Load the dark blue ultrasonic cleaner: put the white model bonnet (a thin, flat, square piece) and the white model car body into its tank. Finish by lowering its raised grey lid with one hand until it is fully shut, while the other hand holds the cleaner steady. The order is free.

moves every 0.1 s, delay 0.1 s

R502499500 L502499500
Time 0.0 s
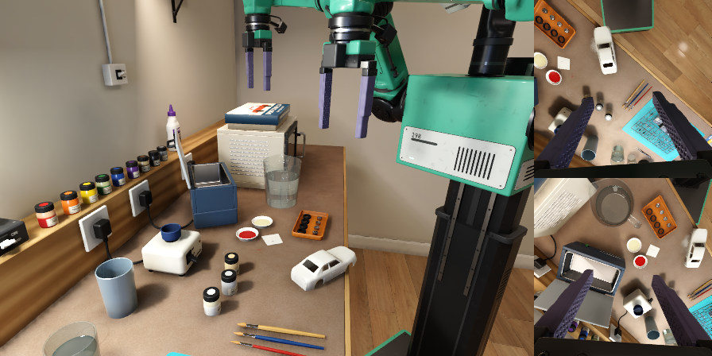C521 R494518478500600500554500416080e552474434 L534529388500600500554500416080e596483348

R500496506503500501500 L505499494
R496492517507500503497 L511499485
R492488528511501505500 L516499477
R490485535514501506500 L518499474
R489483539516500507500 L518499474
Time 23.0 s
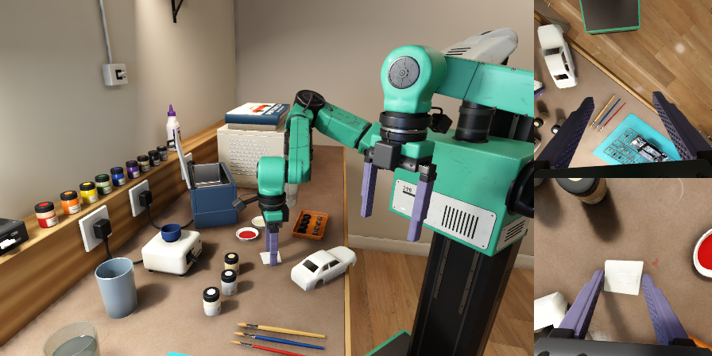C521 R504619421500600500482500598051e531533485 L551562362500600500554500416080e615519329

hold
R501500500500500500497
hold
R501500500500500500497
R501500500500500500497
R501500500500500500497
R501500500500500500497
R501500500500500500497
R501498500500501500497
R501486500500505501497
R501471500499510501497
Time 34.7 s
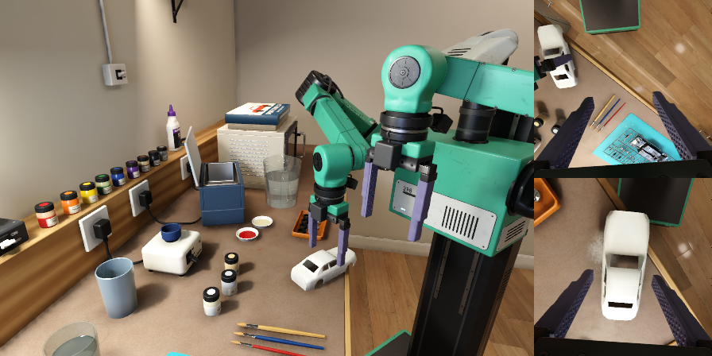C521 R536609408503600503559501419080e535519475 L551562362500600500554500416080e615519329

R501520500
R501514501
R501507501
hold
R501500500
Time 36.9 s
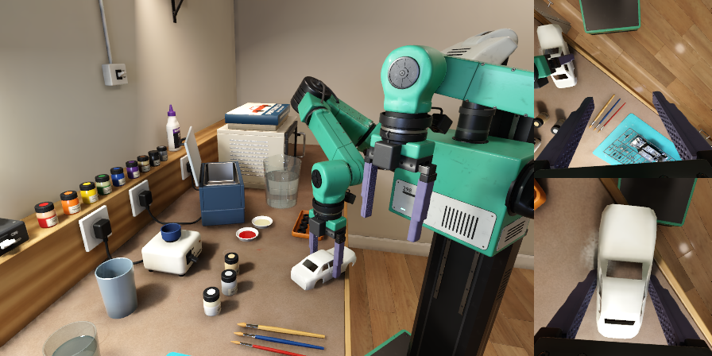C521 R536617408503600502559500419065e532523473 L551562362500600500554500416080e615519329

hold
R501499500500500500497
R501497500500500500497
R501486500500498500497
R501471500500496500497
R501458501500494500497
R500451501500493500497
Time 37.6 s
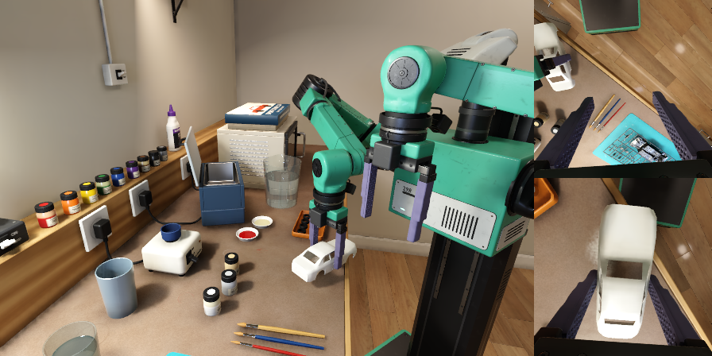C521 R536608408503600502562500422065e533522475 L551562362500600500554500416080e615519329

R497449504500493500497
R492450510501492500497 L500500501500501501496
R483459520501488500497 L495503508500503504500
R475470530501485500500 L490506516501506508489
R469482537501486500500e500524527 L485508524501509511500
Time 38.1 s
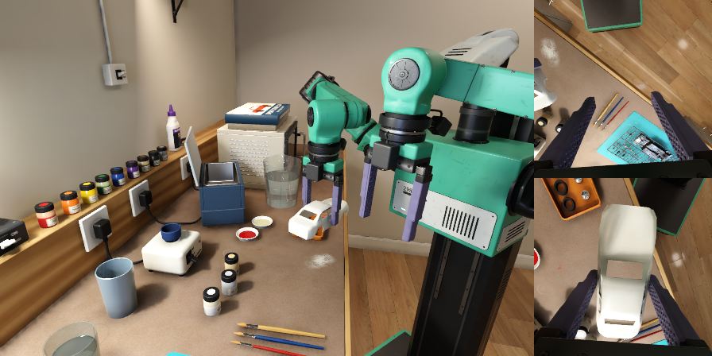C521 R531584414502600502575500434065e539520485 L549563364496600501551503414069e615519329

R466492539501487500500 L482509528502511513492
R464497540501487501500 L480510529502512514500
R464498540501487501500 L481510528502512514493
R465498540501487501500 L482510529502512514500e495503501
R466498540502487501500 L481510529502512514493
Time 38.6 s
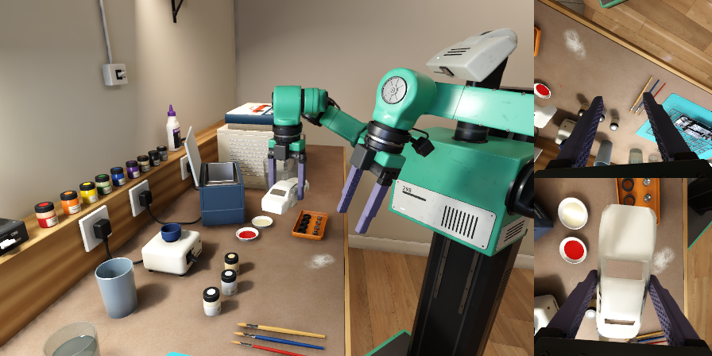C521 R512580435502600502589499455065e540534499 L539569380473596507530515406054e612522328

R466497540502487501500 L481509529502512514500
R465497540501487501500 L481509529502512514493
R465498540501487501500 L482510529502512515500
R465498540501487501500 L482510529503512515493e491507501
R465498540501487501500 L482509529503512514500
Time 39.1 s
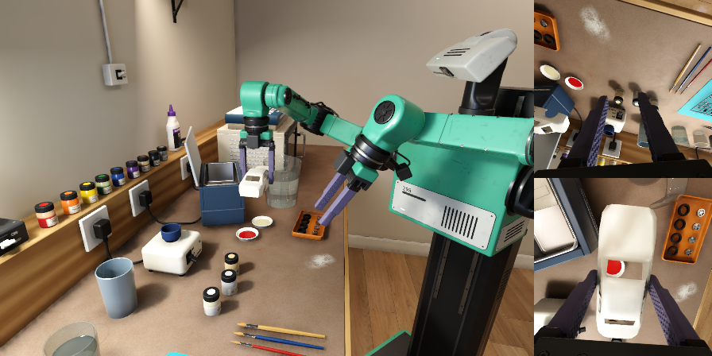C521 R493579456502600502598499479065e542544504 L528575396452586518503522402033e607524329

R465498540502487501500 L482508529502512514493
R465498540502487502500 L483508529502512515500
R465497540501487502500 L483509529502512515493
R466497539501487501500e491490487 L483509529502512514500
R468497537502488501500 L484508528503511513497
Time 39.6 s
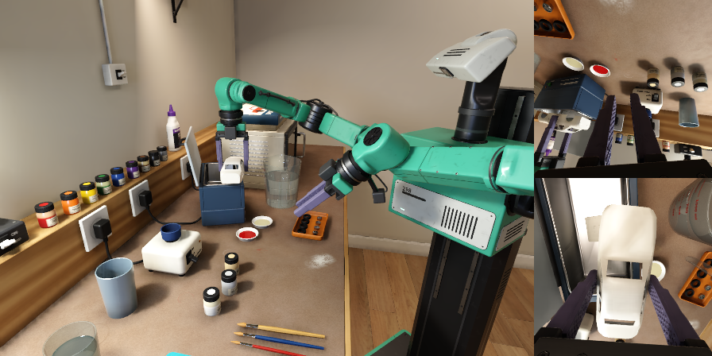C521 R473578478501600502600499503065e540541502 L518580412437571533475522406019e599530331

R474498530502490502500 L487506522502509511500
R481498521501493502500 L491504515501506508500e490514502
R491498512 L497502508501503505500e495507501
R498498504501499501497
R501498501501500501497
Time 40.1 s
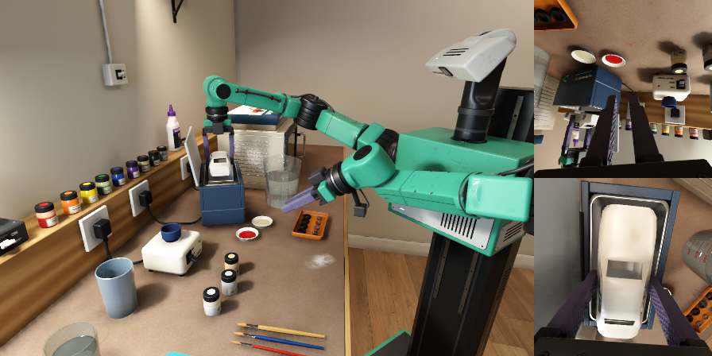C521 R463578489500600503599500516065e535537495 L512583422433560543460519410016e593538333

R501499500501500501497
R501499500501500500497
R502499500500500500497
R502499499500500500497
hold
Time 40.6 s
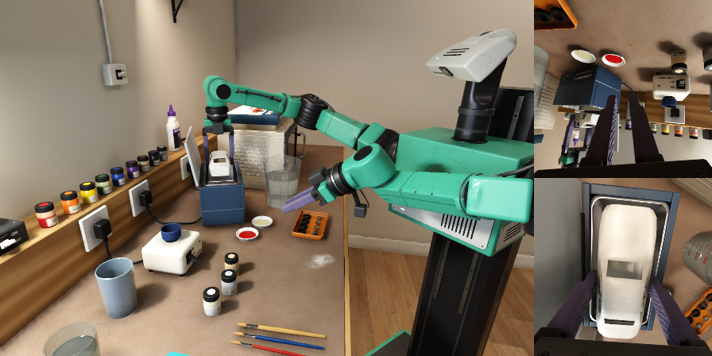C521 R463578489499600504599500516065e535537495 L512583421432560543460519410016e593538333

R502499500500500500497
R502499500500500500497
hold
R502498500500500500497
R503498499500500500497
R503499499500500500497
R502499500500500500497
R501499500500500500497
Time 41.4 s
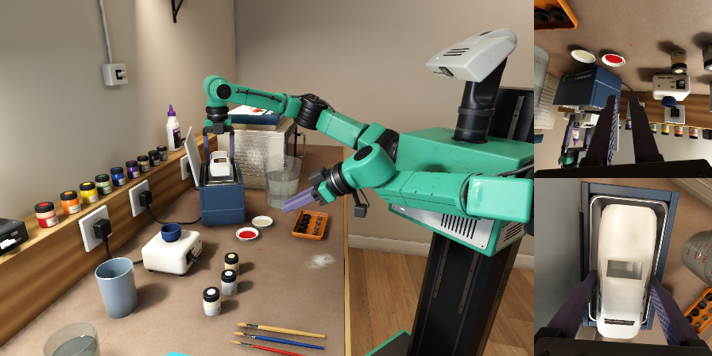C521 R463578489500600504599500516065e535537495 L512583421432560543460519410016e593538333

R501499499500500501497
R502501499500500501497
R503511500
R502523500
R501529500
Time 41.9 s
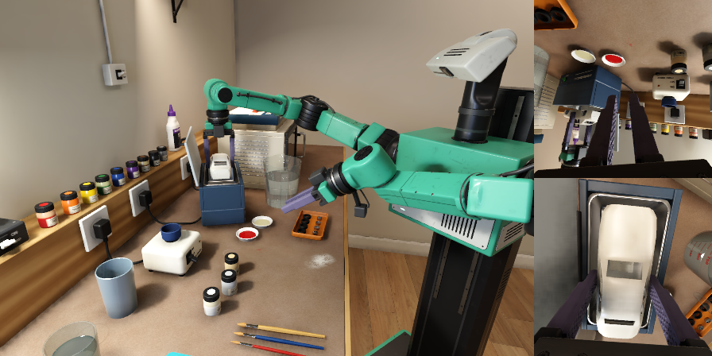C521 R463582489499600504599500516065e536538496 L512583421432560543460519410016e593538333

R501530500
R502525499
R502518499
R502514500
R502513500
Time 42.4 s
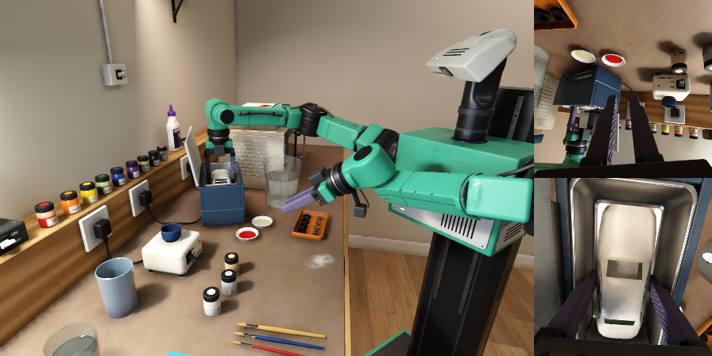C521 R463596489499600504599500516065e537543499 L512583421432560543460519410016e593538333

R501511500
R501508500
R502504499
R502500499500500500510
R502499500500500500504
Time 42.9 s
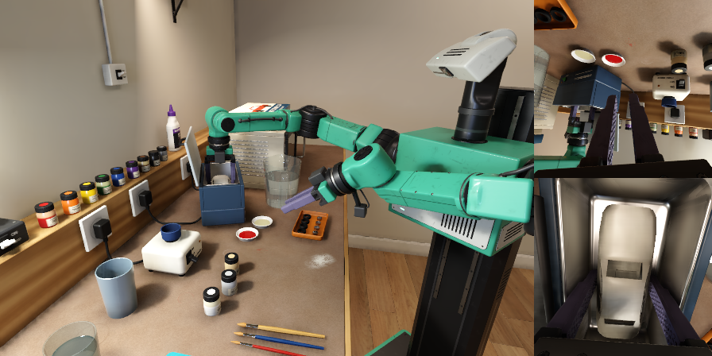C521 R463600489499600504599500516065e537545500 L512583421432560543460519410016e593538333

hold
R501499500500500500497
R501499500499500500490
hold
R502499500500500500504
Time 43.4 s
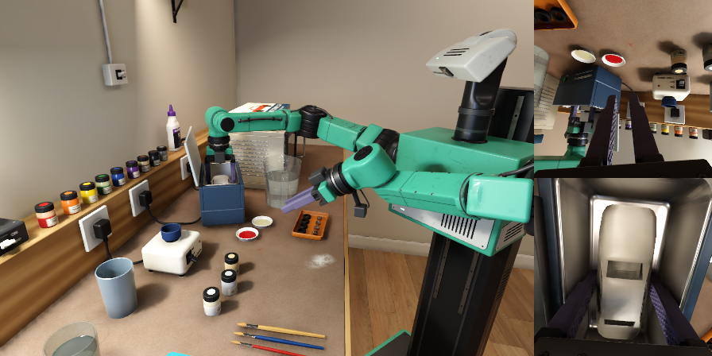C521 R463600489499600503599500516065e537545500 L512583421432560543460519410016e593538333

hold
hold
hold
hold
hold
R501484499499500500500 L495501508501503504500
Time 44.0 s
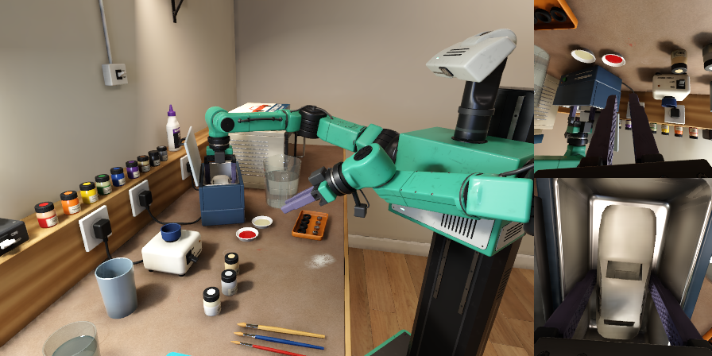C521 R463600489499600503599500516069e537545500 L512583421432560543460519410016e593538333

R502469499498500500500 L489503518501507508500
R502458499497500500500 L485506526501510511500
R501453500498500501490 L483507531502511513500
R499453500499500506500 L482507533502511513500
R498456499498500512477 L482507533502512514500
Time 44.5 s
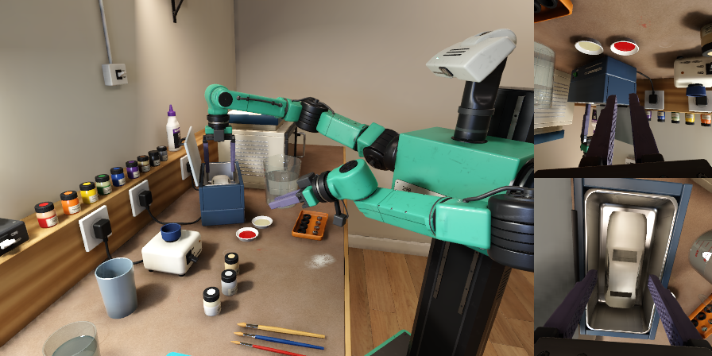C521 R462582489497600500599503516062e537539497 L504586434431547554444513418016e586549338

R497458499497500515500 L483506533502512514500
R496460499497500517488 L483505532502511514500
R495460498498500518500 L479505532502508511500
R494460498498500518487 L476504533501505507500
R492462498497500518500 L476502531501503504500
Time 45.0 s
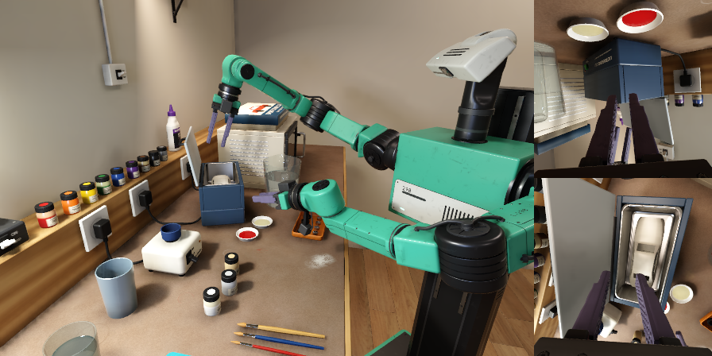C521 R459559489467594495593533515022e542540503 L493590452434531568429501430016e579567351

R488465498497500517496 L477500527
R477470496498500513500e495489492 L484499518
R466477493499500508500 L491498510
R460488490 L494498505
R459496491 L496498503
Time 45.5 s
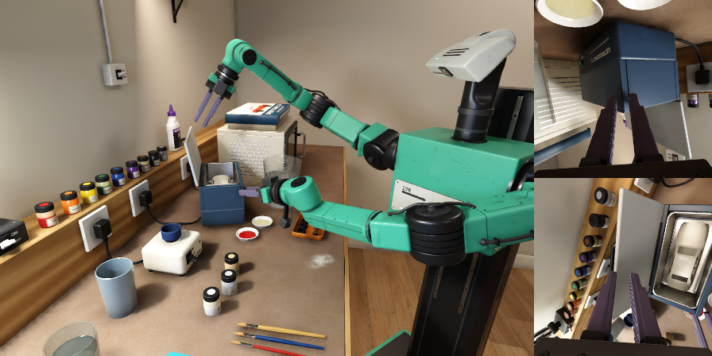C521 R446544487447584491583554514017e541536501 L483590463434529570427500431016e575568368

R468506494 L499498502
R479514497500500502500 L500498502
R487517500
R492516500
R496510499
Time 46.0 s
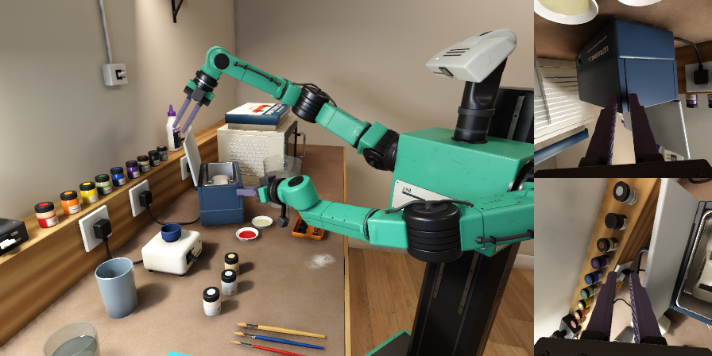C521 R432549484446584491582555514017e534529487 L482590463434529569428500431016e575568370

hold
hold
hold
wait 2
R505502503500501499500
R508505505500502499500 L502499502
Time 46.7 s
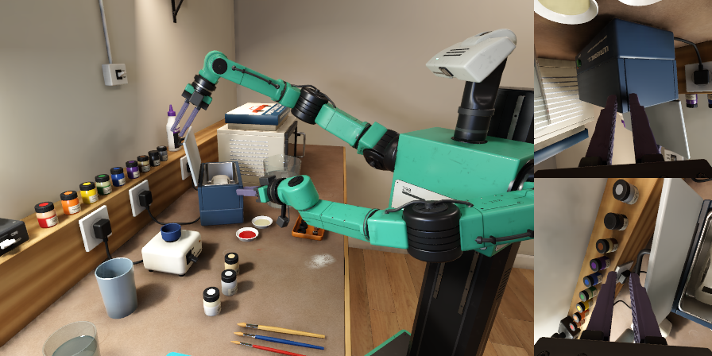C521 R431551484446584491582555514017e533530487 L482590463434529569428500431016e575568370

R512503504500501496500
R516500503501500493500
R517501502501500492500
R517501502501500492500
R516504502501500491500
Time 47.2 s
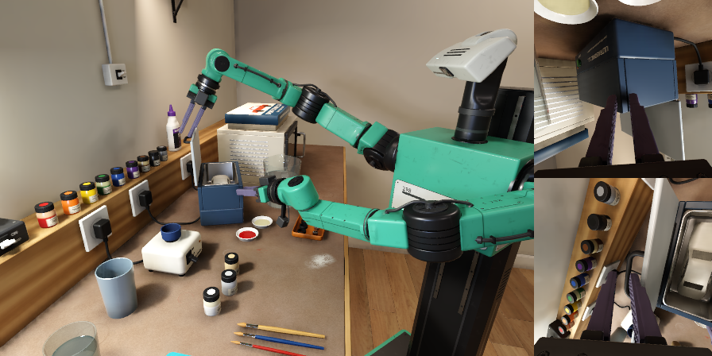C521 R438553486454589493588546513017e534530488 L482590463434529569428500431016e575568370

R514507502501500492500 L502499503
R508508501501500495500
R502508500
R500507499
R500504500
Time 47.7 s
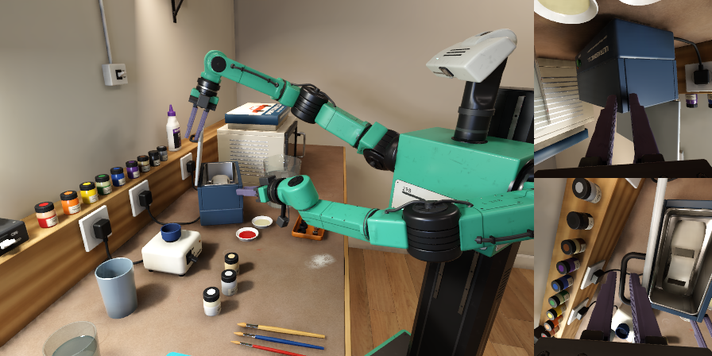C521 R441557486463593495592537514017e533529485 L482590463434529569428500431016e575568370

R501501500
hold
hold
R502499500500500500497
hold
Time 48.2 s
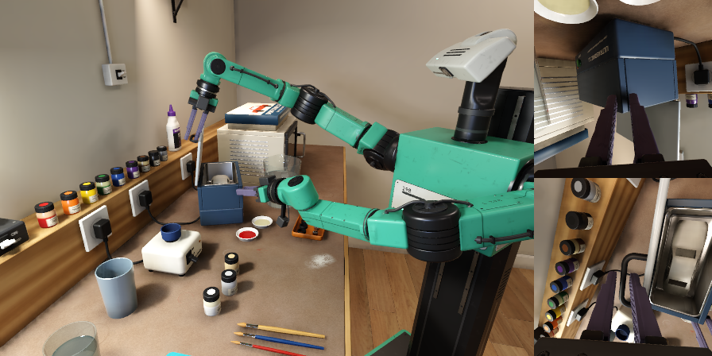C521 R441558486463593495592537514017e533530485 L482590463434529569428500431016e575568371

R502499500500500500497
hold
R502500500500500501497
hold
R503499500500500500497
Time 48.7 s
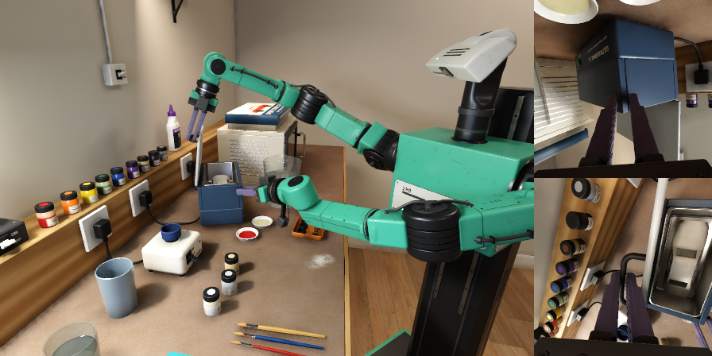C521 R441558486463593495592538514008e533530486 L482590463434529569428500431016e575568371

hold
hold
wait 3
R503500500
hold
hold
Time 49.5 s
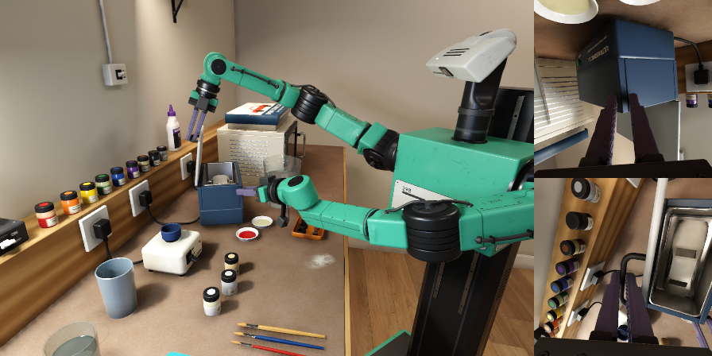C521 R441558486463593495592538513008e533530486 L482590463434529569428500431016e575568370

hold
R516499503500500499500
R529500504500500498500
R535503505500499497500 L502499503
R535506505501499497500
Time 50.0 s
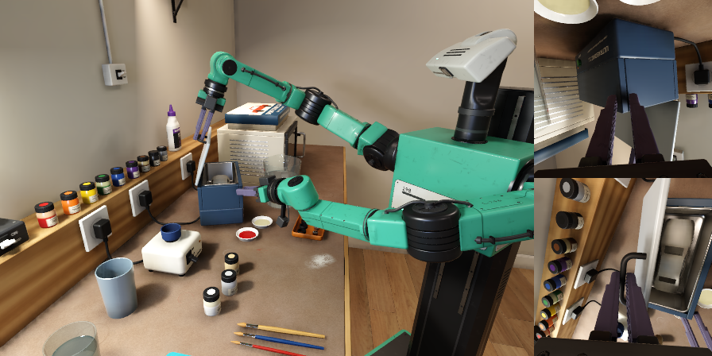C521 R449558487464593495592536513008e537532494 L482590463434529569428500431016e575568371

R534511504501499497507
R533514504501499497500
R531518504500499496500
R528521503500500496500
R525524502501500496500 L501500502
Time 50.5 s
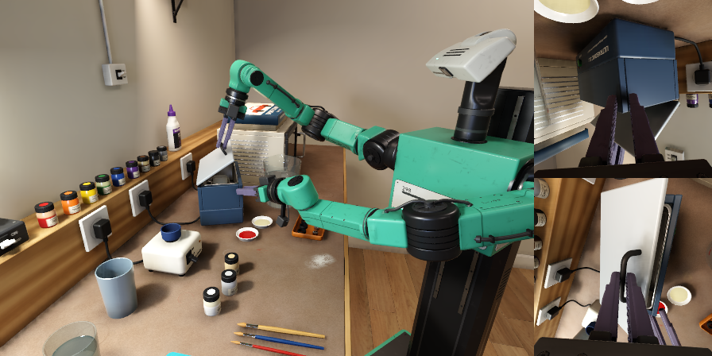C521 R465566490468595495594532514008e544549507 L482590464434529569428500431016e575568371

R521525502
R515519501499500498500
R510513500499500498500
R508509500
R507507500500500498500e503501502 L502499502
